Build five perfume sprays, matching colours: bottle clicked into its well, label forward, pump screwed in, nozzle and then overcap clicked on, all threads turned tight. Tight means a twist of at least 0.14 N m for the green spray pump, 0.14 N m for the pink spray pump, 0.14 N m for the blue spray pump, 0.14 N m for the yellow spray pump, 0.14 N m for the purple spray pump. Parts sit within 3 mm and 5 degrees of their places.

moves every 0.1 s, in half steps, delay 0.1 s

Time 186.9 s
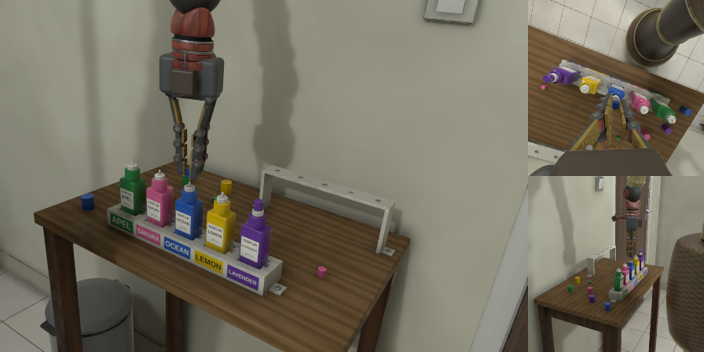C522 R475566418500600500401500515012e431405393

R496508499501528498500
R498504499501548498500
R496504499500558500500
R494508498500560500500
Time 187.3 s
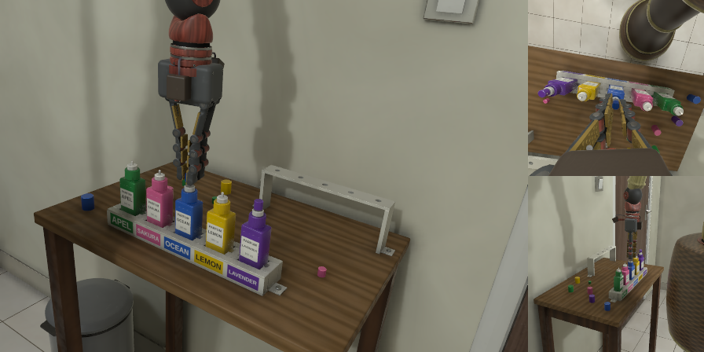C522 R475568418501600500408500539012e432407394

R494514498500556500500
R491522494499546502500
R490528494499526502500
R490526494499510502500
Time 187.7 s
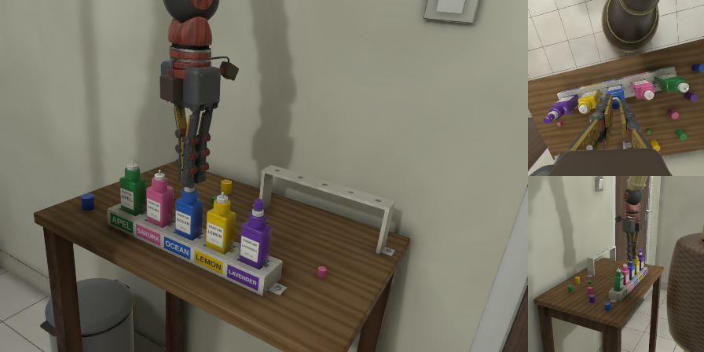C522 R475569418501600500428501569012e432407394

R491510496
R494500498
R496498499
hold
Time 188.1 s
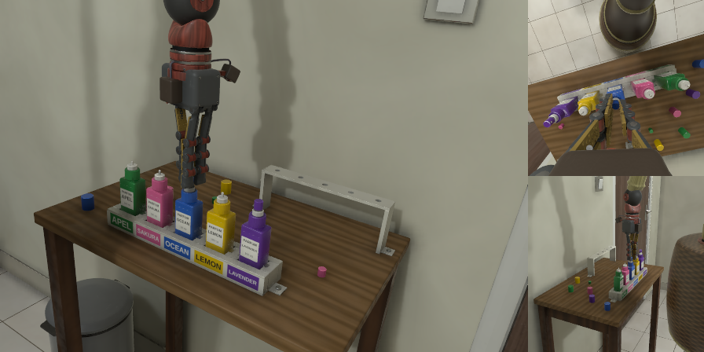C522 R475569418501600500429501570012e433408394

hold
R494498498500500500516
hold
hold
hold
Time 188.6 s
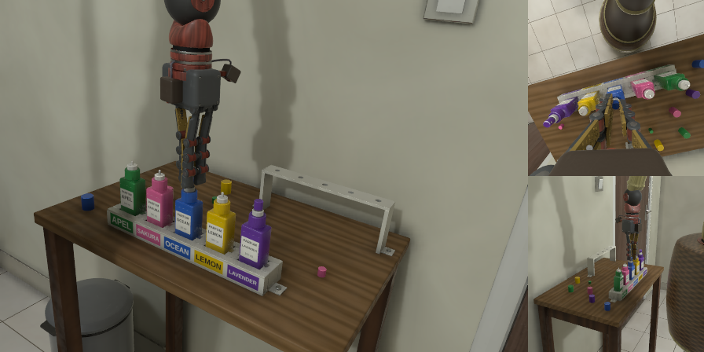C522 R475569418501600500429501570012e433408394

hold
hold
hold
hold
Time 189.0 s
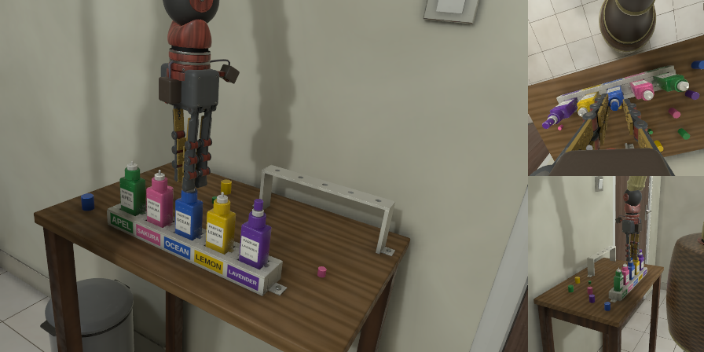C522 R475570418501600500429501570028e433408394

R501488498
R499474497
R503460508500496500500
R513456522500488500500
R527480541500480500500
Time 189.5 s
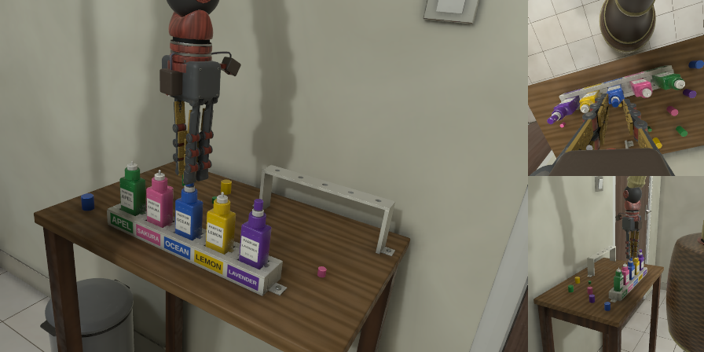C522 R475565418501600500428500570028e430405393

R536524551500474500500
R531570547499474502500
R523596535502482501500
R512606518503490499500
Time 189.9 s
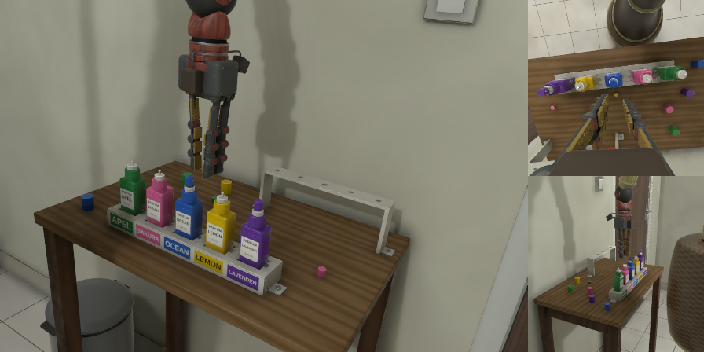C522 R482569428500600499418500557028e435411400

R502606505
R496590499501498498500
R497564497
R499534497
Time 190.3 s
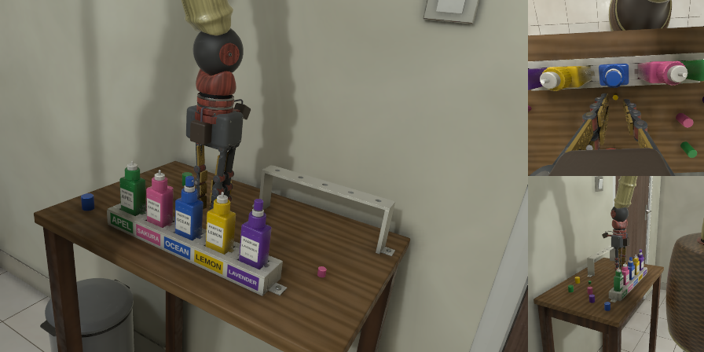C522 R484591431499600499415500553028e444428406

R499512497
hold
hold
hold
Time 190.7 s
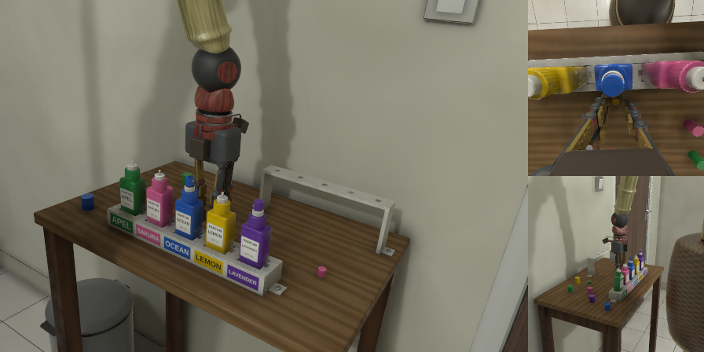C522 R484596431500600500415500553028e446432407

hold
hold
R501498498
hold
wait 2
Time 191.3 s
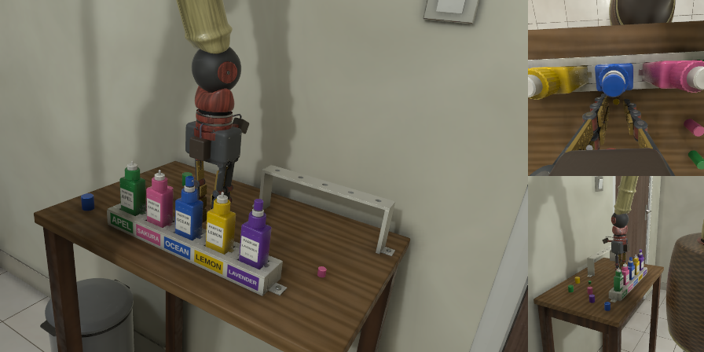C522 R484596431500600500415500553028e446432407

R498508499
R499520502
R499526502
R500522500500500500479
R498514499
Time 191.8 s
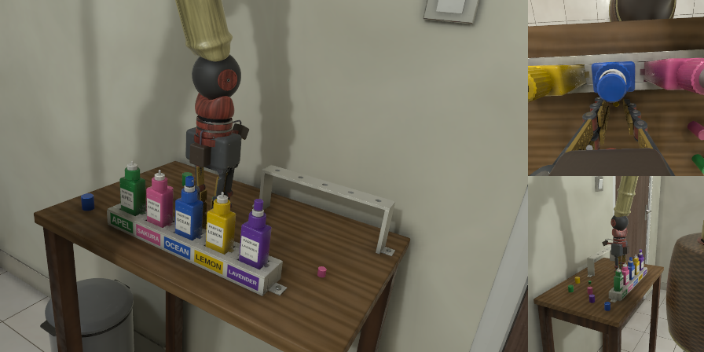C522 R484600431500600500415500553028e448435408

hold
hold
R499498497
hold
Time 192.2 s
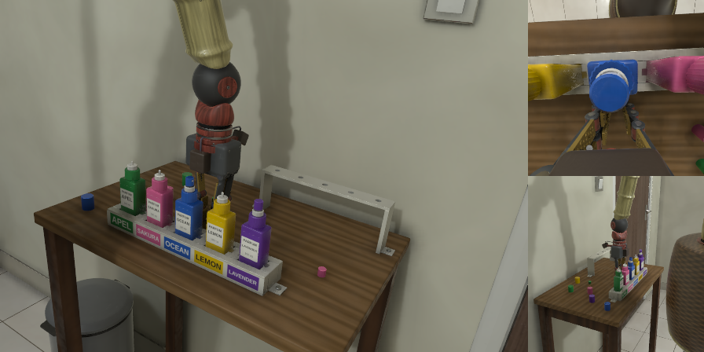C522 R484602431500600500415500553018e448437409

hold
hold
hold
R498502499
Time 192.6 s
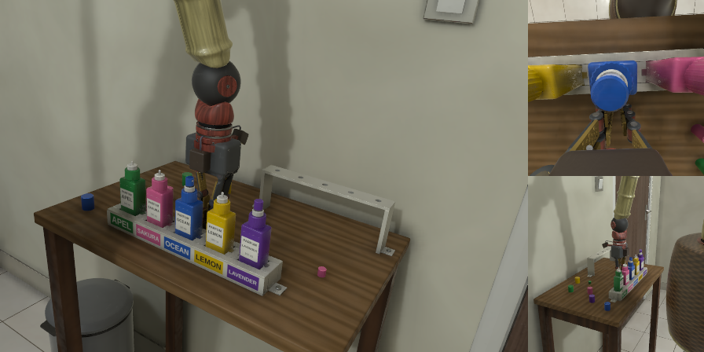C522 R484601431500600500415500553012e448436409

R500496500
hold
hold
hold
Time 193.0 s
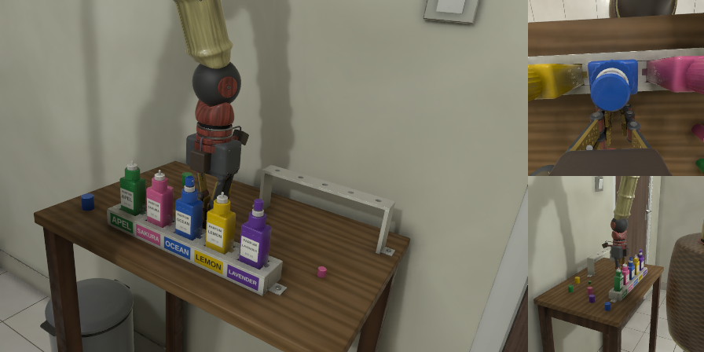C522 R484602431500600500415500553012e448437409

R499488497
R499478497
R498460499
R498442499
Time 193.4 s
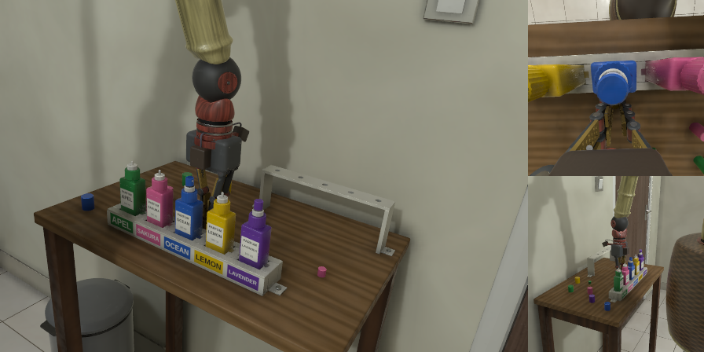C522 R484599431500600500415500553012e448435408

R500422500
R499410497
R500402496
R503402493500498500500
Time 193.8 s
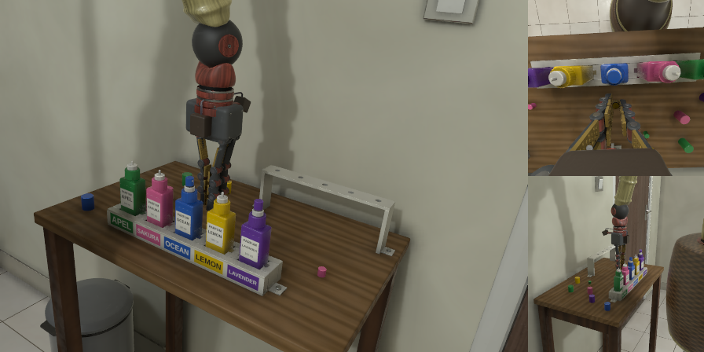C522 R484583431501600500415501553012e442424405

R508408475500490500500
R513418456499484502500
R519438435499476502500
R523458425499472502500
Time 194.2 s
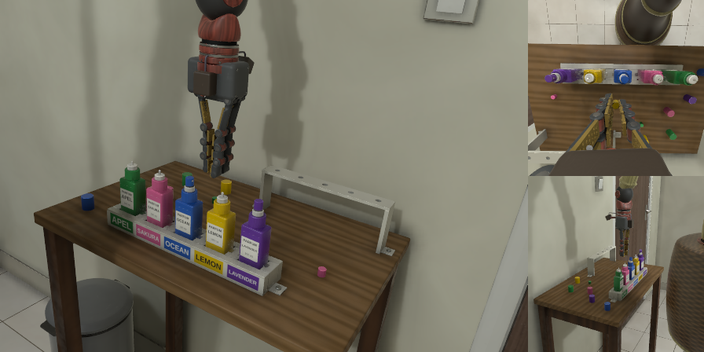C522 R486565425501600500411501546012e436410397

R519478426499474502500
R518488438500478500500
R511494457498484499500
R504496474498490499500
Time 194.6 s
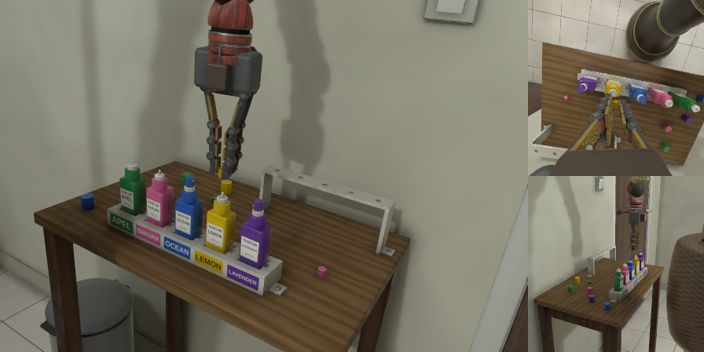C522 R490561411500600501404500529012e436406388

hold
R499496497
hold
R498498499
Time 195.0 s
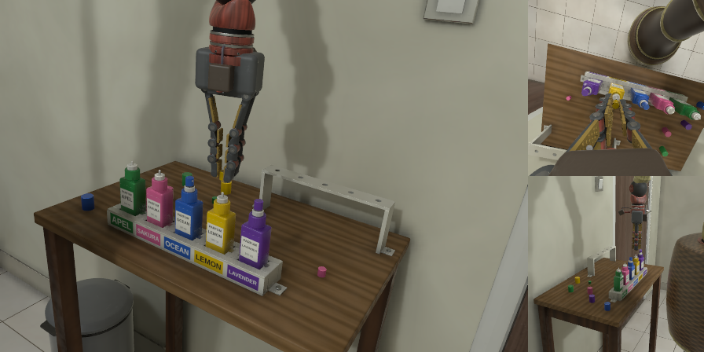C522 R491561408500600500404500526012e436405386

hold
hold
hold
R496496500
hold
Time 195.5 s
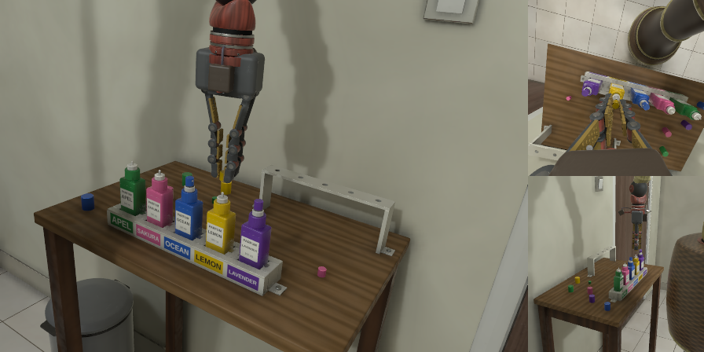C522 R491561408500600500404500526012e436405386

hold
hold
R498508499
R498518499
R496522499501500498500
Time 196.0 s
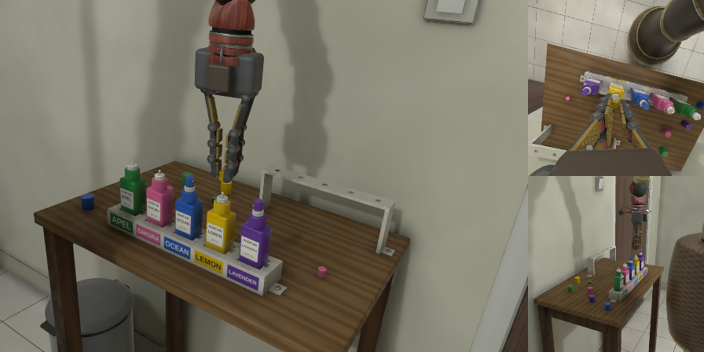C522 R490562409500600500404500526012e437406387

R498518499
R496514499500504500500
R496510499500510500500
R496508499500528500500
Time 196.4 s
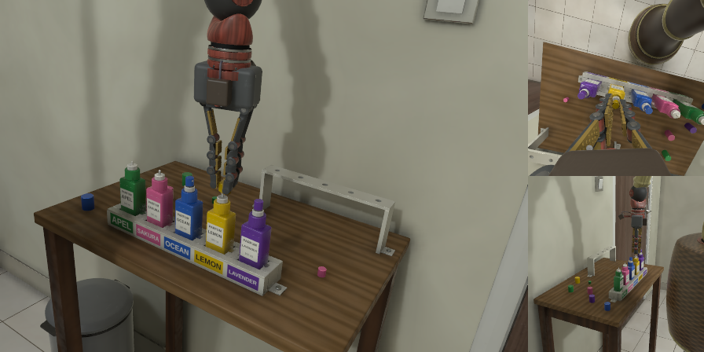C522 R490567409500600500404500527012e439409387

R496506499500546500500
R496508499500558500500
R494512500500562500500
R492520499500556500500
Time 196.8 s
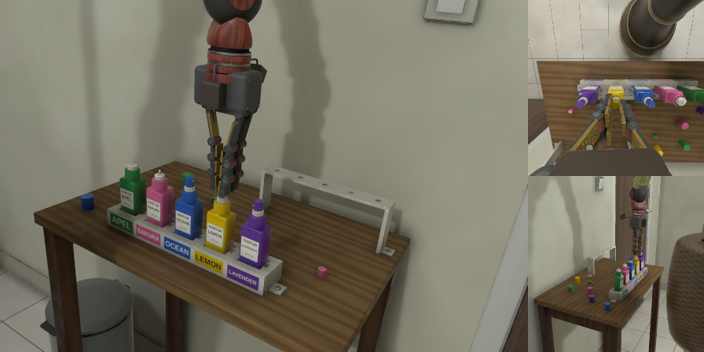C522 R490567409501600500415500553012e439409388

R491526496499546502500
R490530494499528502500
R490530494
R493514497
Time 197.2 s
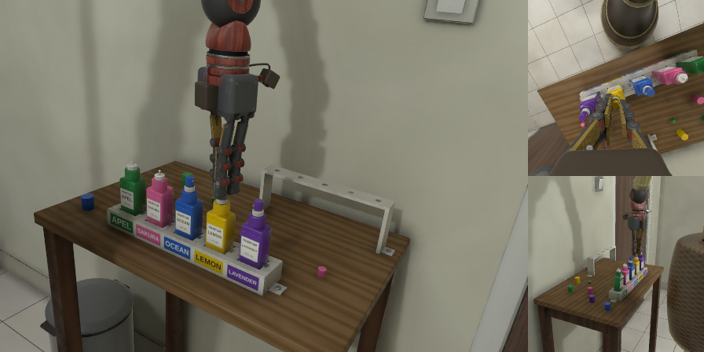C522 R490569409501600500437500577012e440411388

R493504497
R494502498
hold
hold
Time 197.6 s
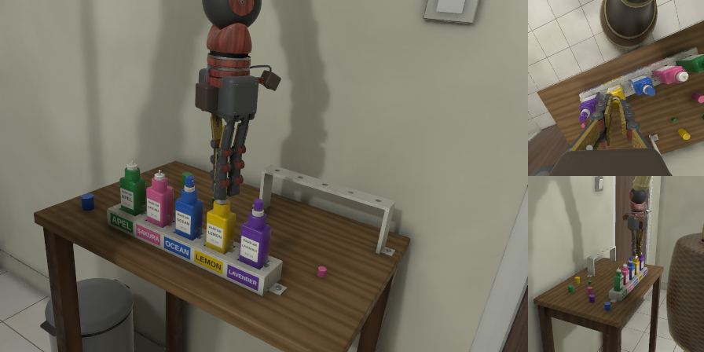C522 R490569409501600500437500578012e440411388

R494502498500500500516
hold
hold
hold
hold
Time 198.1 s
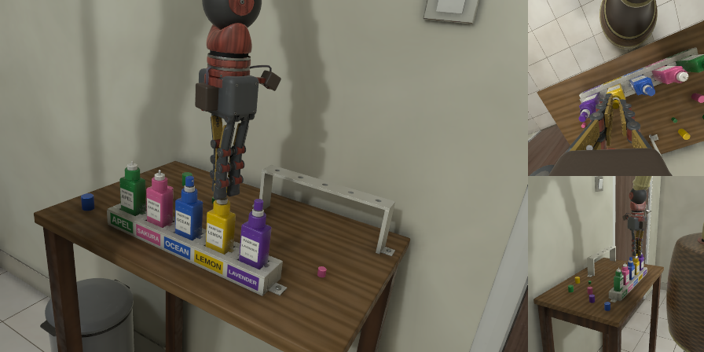C522 R490569409501600500437500578012e440410388

hold
hold
hold
R499492497
